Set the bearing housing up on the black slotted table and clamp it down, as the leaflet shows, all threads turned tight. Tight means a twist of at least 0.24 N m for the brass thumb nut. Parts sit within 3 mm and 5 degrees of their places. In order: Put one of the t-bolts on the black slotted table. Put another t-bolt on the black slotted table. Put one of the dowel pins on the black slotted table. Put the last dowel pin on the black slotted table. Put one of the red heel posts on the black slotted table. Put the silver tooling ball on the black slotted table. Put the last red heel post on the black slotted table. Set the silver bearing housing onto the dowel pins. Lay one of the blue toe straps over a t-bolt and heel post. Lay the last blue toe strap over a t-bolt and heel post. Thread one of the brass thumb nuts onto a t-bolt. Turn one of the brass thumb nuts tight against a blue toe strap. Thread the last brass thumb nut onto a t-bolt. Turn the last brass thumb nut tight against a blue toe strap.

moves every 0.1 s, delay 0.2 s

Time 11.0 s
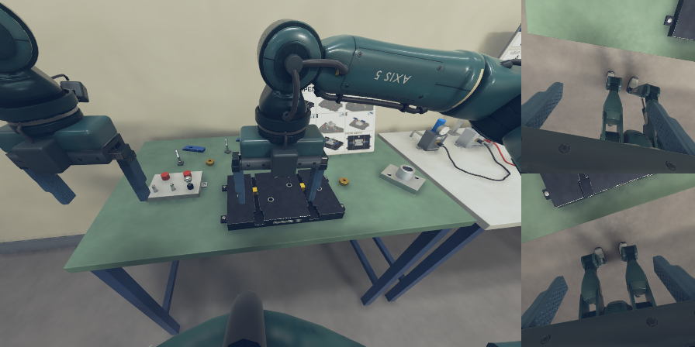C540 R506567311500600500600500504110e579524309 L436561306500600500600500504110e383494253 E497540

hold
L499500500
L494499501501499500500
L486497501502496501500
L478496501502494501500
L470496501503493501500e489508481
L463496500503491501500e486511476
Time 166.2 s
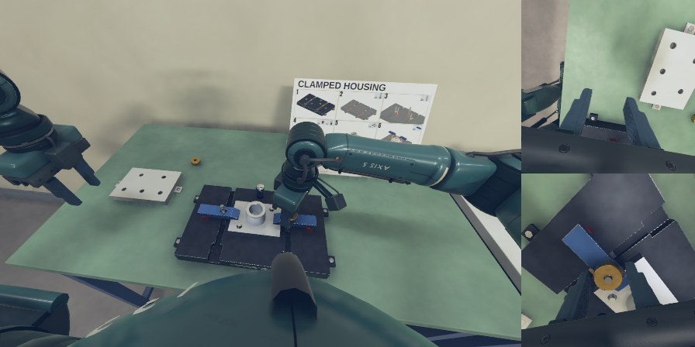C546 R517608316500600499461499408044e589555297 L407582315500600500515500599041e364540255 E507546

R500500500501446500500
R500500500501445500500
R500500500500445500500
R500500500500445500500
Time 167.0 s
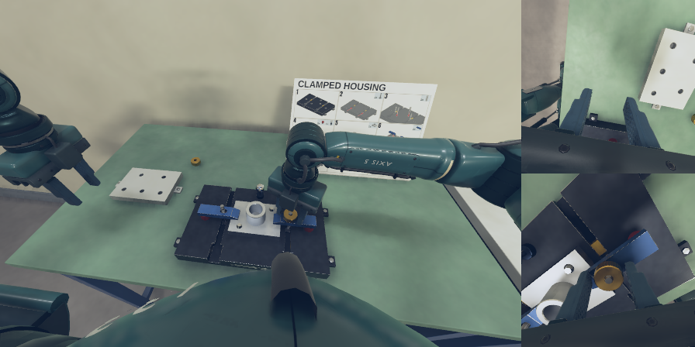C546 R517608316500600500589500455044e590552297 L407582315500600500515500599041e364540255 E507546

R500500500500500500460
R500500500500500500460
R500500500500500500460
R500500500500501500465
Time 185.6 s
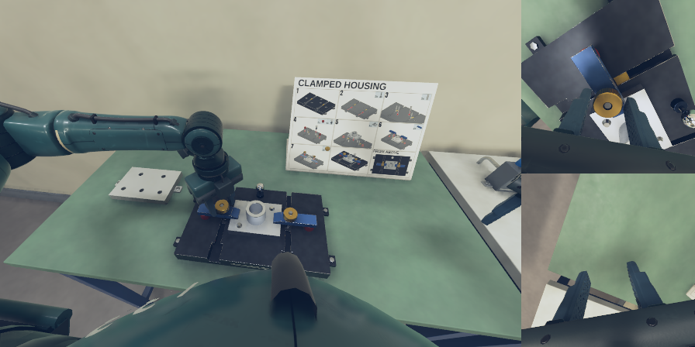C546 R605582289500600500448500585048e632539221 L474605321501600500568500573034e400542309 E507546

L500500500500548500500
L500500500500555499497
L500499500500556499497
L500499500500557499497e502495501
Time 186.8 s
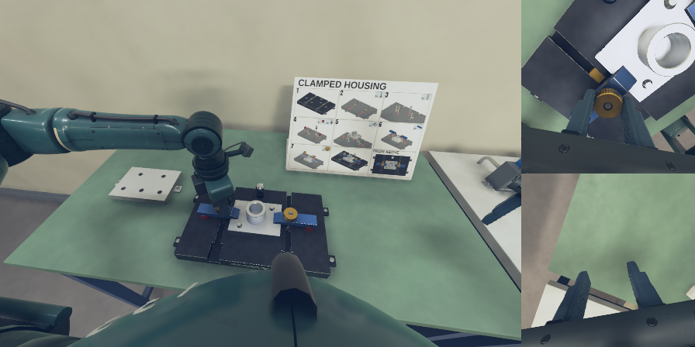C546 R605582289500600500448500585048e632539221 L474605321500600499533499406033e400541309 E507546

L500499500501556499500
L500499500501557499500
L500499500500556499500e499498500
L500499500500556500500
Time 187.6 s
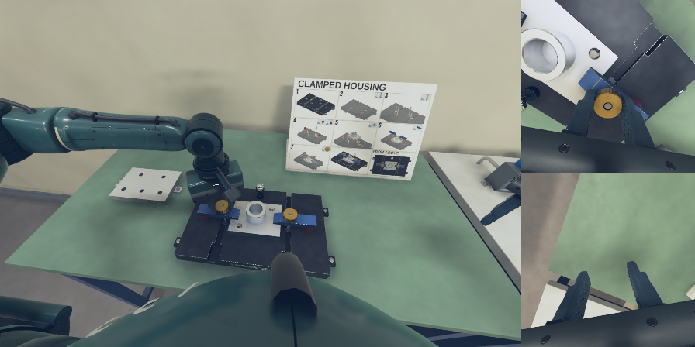C546 R605582289500600500448500585048e632539221 L474606321500600499403500477033e400541309 E507546

L500499500501552499500
L500499500500533500500
L500499500500513500500
hold
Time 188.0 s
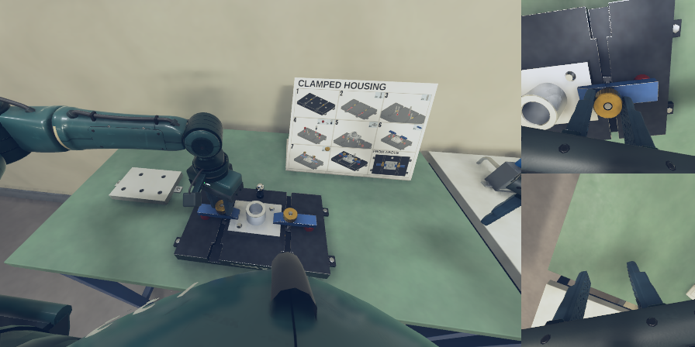C546 R605582289500600500448500585048e632539221 L474605321500600499416501554033e400541309 E507546

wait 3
L500498500
hold
hold
L501498500500492500510
L501499500500482500500e500498500
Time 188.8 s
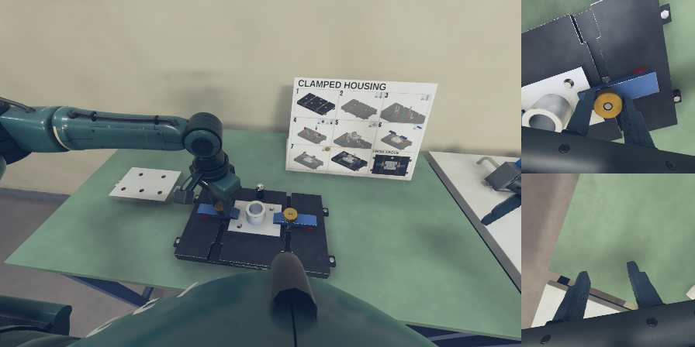C546 R605582289500600500448500585048e632539221 L474605321500600499423501564033e400541309 E507546

L500500500500466500500
L500501500500452501500
L500501500500445501500e502499501
L500500500500444500500
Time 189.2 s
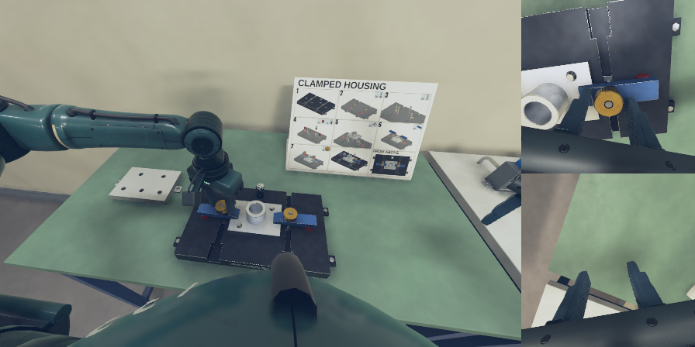C546 R605582289499600500448500585048e632539221 L474605321501600500405501531043e400540309 E507546

L500500500500444500500
L499500499499443501500
L500500500499443501500e501500501
L500500500500444500500
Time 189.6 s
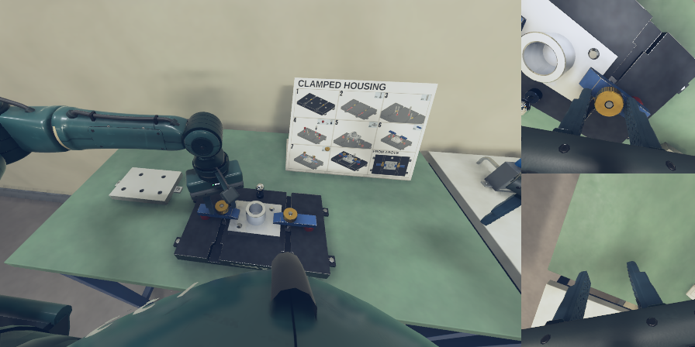C546 R605582289499600500448500585048e632539221 L474605321501600500408501461043e400541309 E507546

L500500500500444500500
L500500500500444500500e500500501
L500500500500444501500
L500500500499444501500
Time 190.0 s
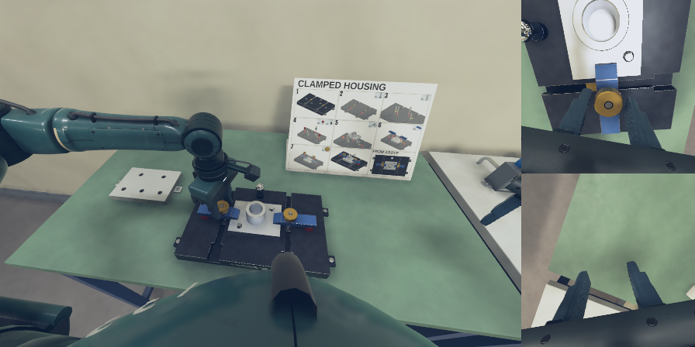C546 R605582289500600500448500585048e632539221 L474605321501600500468500405043e400542309 E507546

L500500500499444500500e500501500
L500500500500444500500
L500500500500444501500
L500500500500444501500e499501500
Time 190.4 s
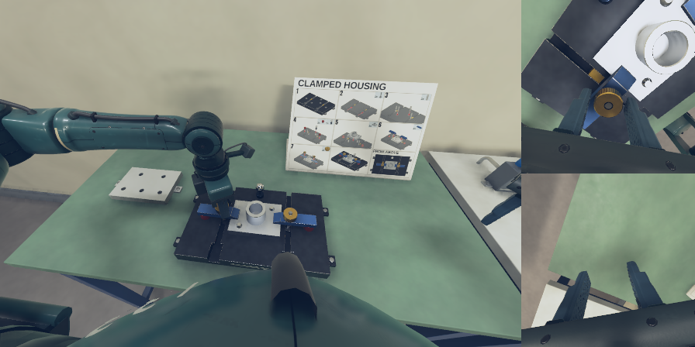C546 R605582289500600500448500585048e632539221 L474605321500600499548499412043e400542309 E507546

L500500500500443501500
L500500500500444500500
L500500500500444500500e500499500
L500500500500444500500
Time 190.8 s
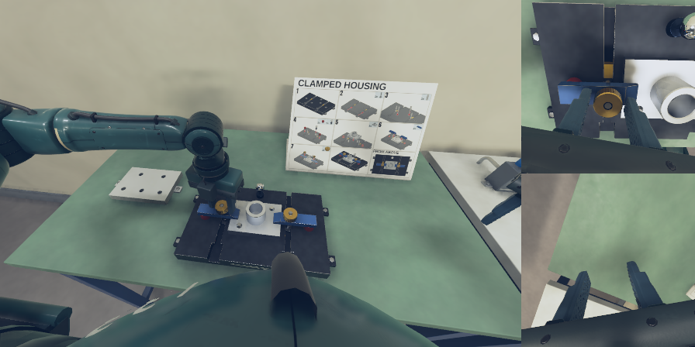C546 R605582289499600500448500585048e632539221 L474605321500600500597500477043e400542309 E507546

L500500500500444500500
L500500500499448500487
L500500500500474500500
L500500499500505500500
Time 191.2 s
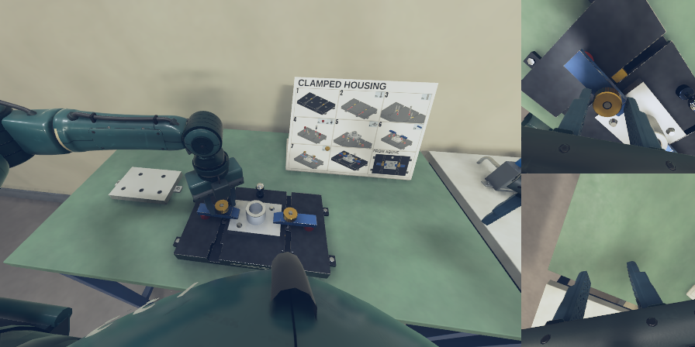C546 R605582289499600500448500585048e632539221 L474605321501600500583500556043e400542309 E507546

L500500499500532500500e502495501
L500500500500548500500
L500500500500555500496
L500500500500557500500
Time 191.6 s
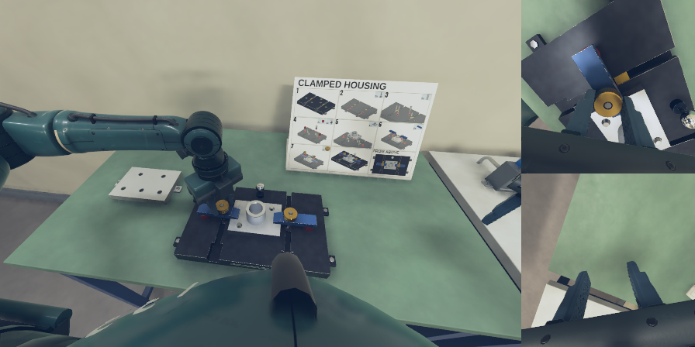C546 R605582289499600500448500585048e632539221 L474605321501600500581500559033e400543309 E507546

L500500500500557499500
L500500500500556499500e500498500
L500500500500556499500
L500500500501556500500
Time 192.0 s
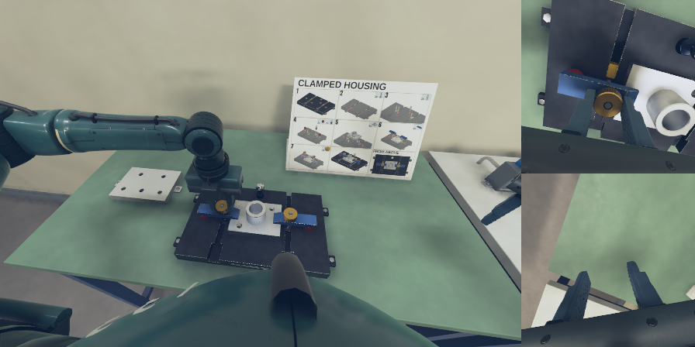C546 R605582289499600500448500585048e632539221 L474605321500600499598499480033e400543309 E507546

L500500500501556499500e500497500
L500500500500557499500
L500500500500557500500
L500500500500556500500
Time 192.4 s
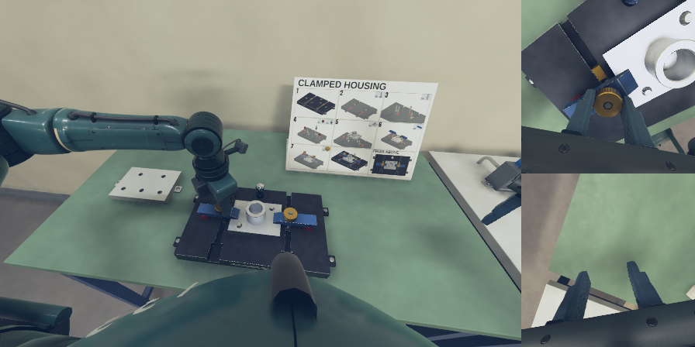C546 R605582289499600500448500585048e632539221 L474605321500600500552499414033e400542309 E507546

L500500500500556499500e500498501
L500500500500556499500
L500500500500556499500
L500500500501556499500e502496500
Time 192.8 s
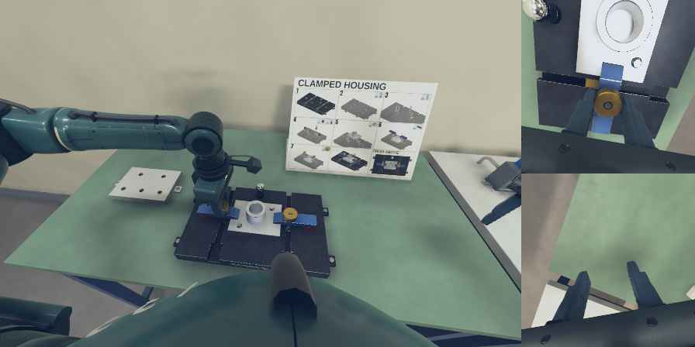C546 R605582289500600500448500585048e632539221 L474605321500600499461499408033e400541309 E507546

L500499500501557499500
L501499501500557499500
L501499501500556499500
L501499500500556499500
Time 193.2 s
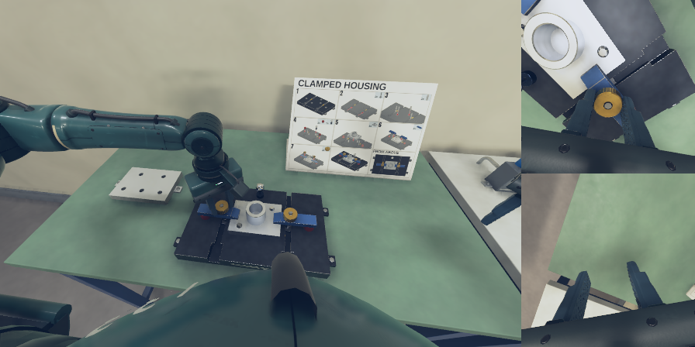C546 R605582289500600500448500585048e632539221 L474605321500600500410500457033e400540309 E507546

L500499500501556499500e501498500
L500499500500553499500
L500499500500533499500
L500499500500512499500
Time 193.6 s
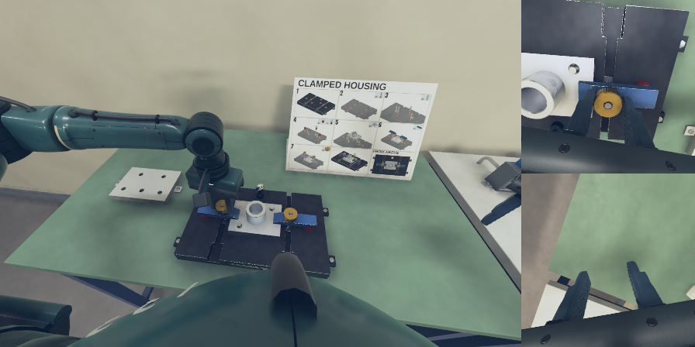C546 R605582289500600500448500585048e632539221 L474605321500600499407500538033e401541309 E507546

hold
hold
L501500500500492500510
L501500500500482500500
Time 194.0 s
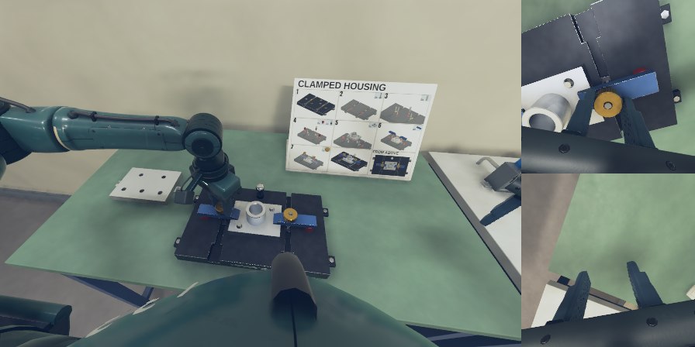C546 R605582289500600500448500585048e632539221 L474606321501600499423501563033e400541309 E507546

Re500501500 L500500500500466500500e500499500
L499501500500452501500
L500501500500445501500
L500500500500444500500e499501500
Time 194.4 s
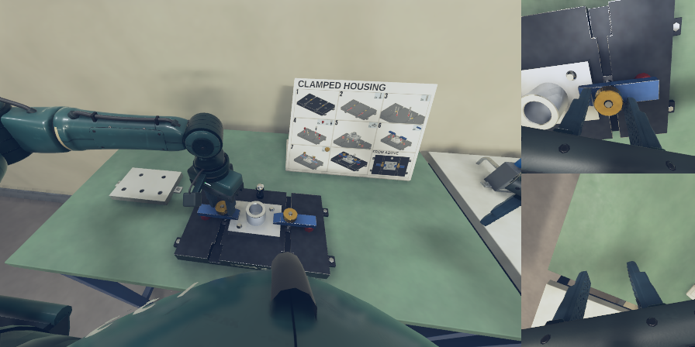C546 R605582289500600500448500585048e632539221 L474605321501600500405501531043e400541309 E507546

L500500499499444500500
L500500499499444501500
L500500500500444501500e500500501
L500500501500444501500
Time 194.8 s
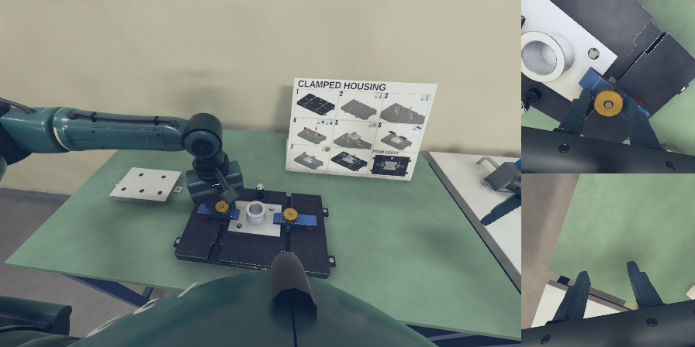C546 R605582289500600500448500585048e632539221 L474606321501600500408501460043e400541309 E507546

L500500500500444500500
L500500500500443500500e500500501
L500500500500444501500
L500500500500444501500
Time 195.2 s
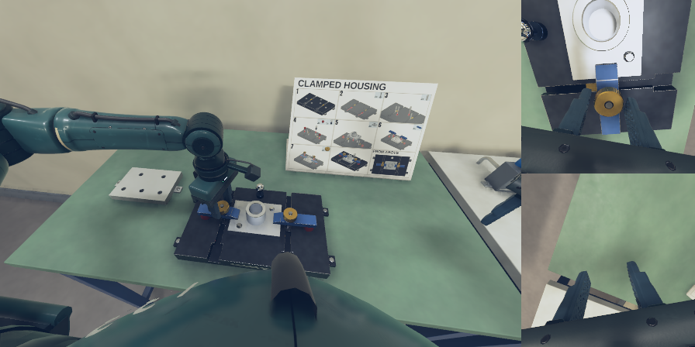C546 R605582289499600500448500585048e632539221 L474605321500600500467500405043e400542309 E507546

L500500500500444500500
L500500500500444500500e500500500
L500500500499444500500
L500500500499444500500
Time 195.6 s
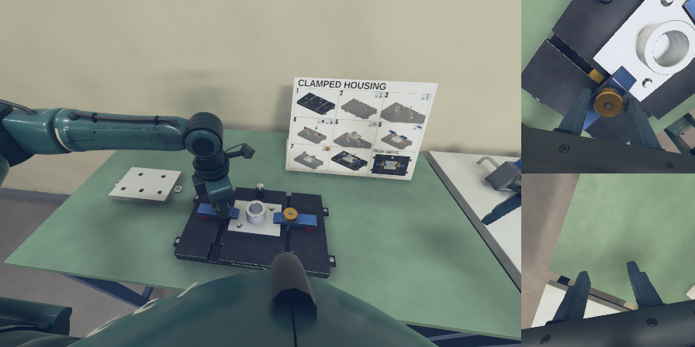C546 R605582289499600500448500585048e632539221 L474605321500600500548500412043e400542309 E507546

L500500500500443501500e499501500
L500500500500444501500
L500500500500444501500
L500500500500444500500e500499500
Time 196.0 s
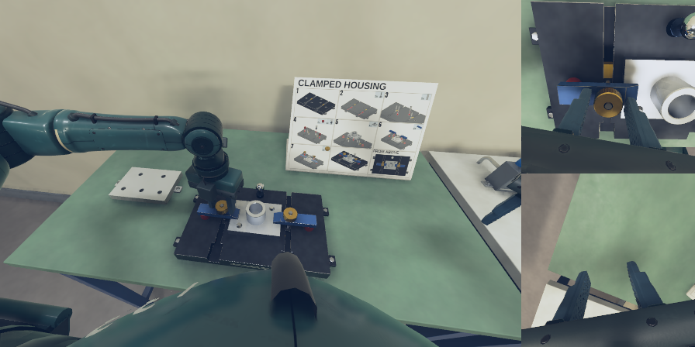C546 R605582289500600500448500585048e632539221 L474605321500600499597500477043e400542309 E507546

L500500500500444500500
L500500500500449500487
L500500500500474500500
L500500500500505500500
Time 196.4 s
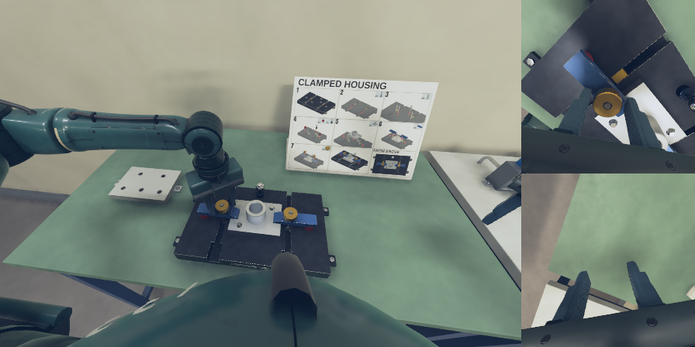C546 R605581289500600500448500585048e632539221 L474604321500600500583500556043e400542309 E507546

L500500500500532500500
L500500500500548500500e499497500
L500500500500555499496
L500500500500556499500
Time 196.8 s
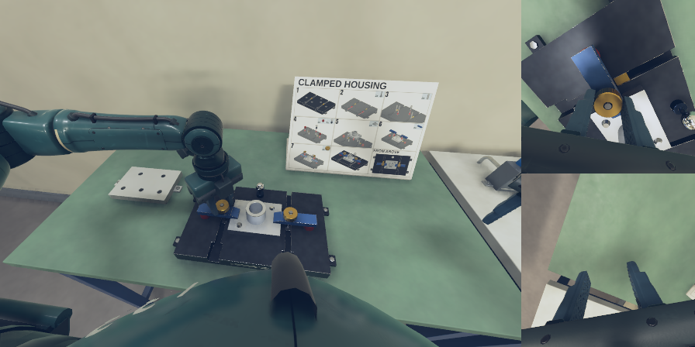C546 R605581289500600500448500585048e632539221 L474605321500600500581500558034e400543309 E507546

L500500500500556500500
L500500500500556500500e501496501
L500500500500557500500
L500500500500556499500
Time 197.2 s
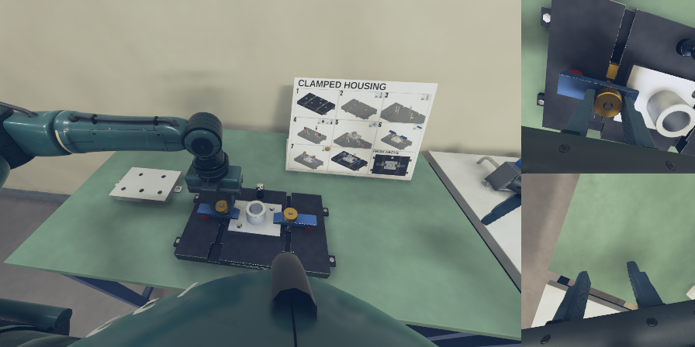C546 R605582289500600500448500585048e632539221 L474605321500600499598499481033e400543309 E507546

L500500500500556499500
L500500500500556499500e499497500
L500500500501557499500
L500500500501557500500
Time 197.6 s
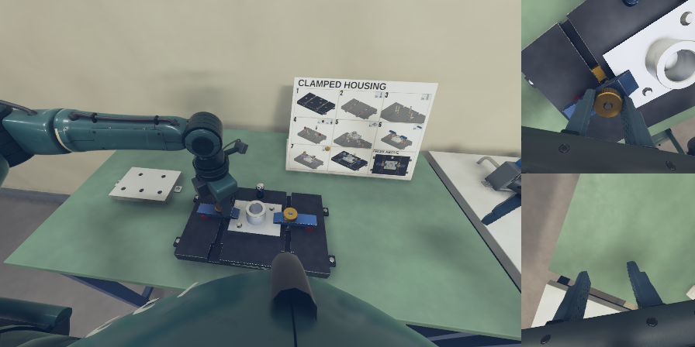C546 R605582289500600500448500585048e632539221 L474605321500600499552499414033e400542309 E507546

L500499500500556500500
L500499500500556499500e501497501
L500499500500556499500
L500499500501556499500
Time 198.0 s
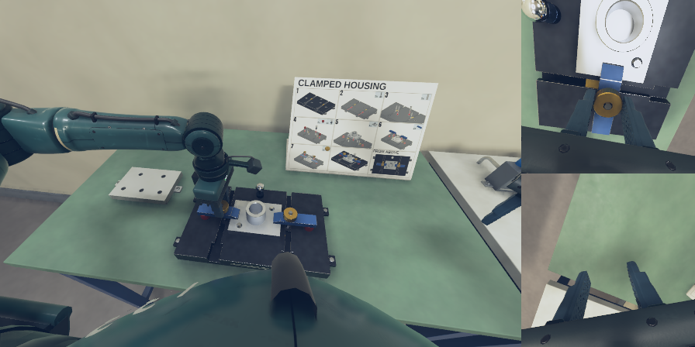C546 R605582289499600500448500585048e632539221 L474605321500600499461499408033e400541309 E507546

L500499500500556499500
L500499500500557499500e502495500
L501499500500557499500
L501499500501556499500
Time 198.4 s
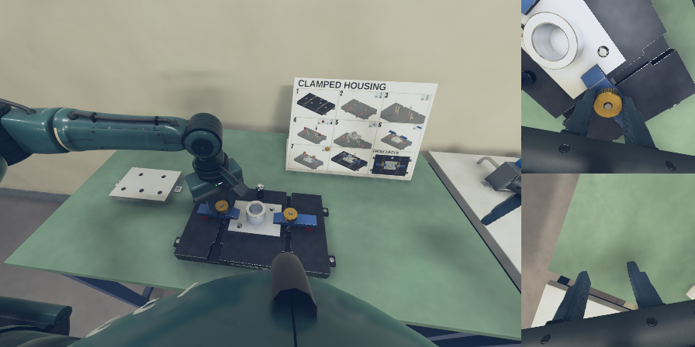C546 R605582289500600500448500585048e632539221 L474605321500600499410500457033e400541309 E507546

L501499500501556499500
L501499500500553499500
L500499500500533499500
L500499500500512499500
